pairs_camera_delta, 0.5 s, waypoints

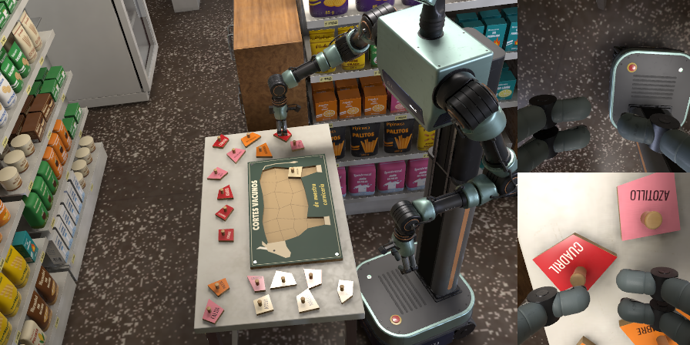R 102 -176 2289, 12 71 70, -2 71 -71, 18, tips 0 -18 129, 12 17 131, -12 17 130. L 453 292 1731, 12 71 70, -33 -63 70, 18, tips 0 18 129, 12 -17 131, -12 -17 131. Base. Camera 2375, -12 -70 -70

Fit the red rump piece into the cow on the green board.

R: position x=-3 y=-12 z=+26 rotation rx=-0.2 ry=-2.4 rz=-2.1 grip=-1 thumb thumb_x=+0 thumb_y=+0 thumb_z=+0 index index_x=+0 index_y=+0 index_z=+0 middle middle_x=+0 middle_y=+0 middle_z=+0 | L: position x=+0 y=+1 z=+0 rotation rx=+0.0 ry=+0.4 rz=+0.5 grip=+1 thumb thumb_x=+0 thumb_y=+0 thumb_z=+0 index index_x=+0 index_y=+0 index_z=+0 middle middle_x=+0 middle_y=+0 middle_z=+0 | base forward=+0 left=+0 turn_left=+0.0
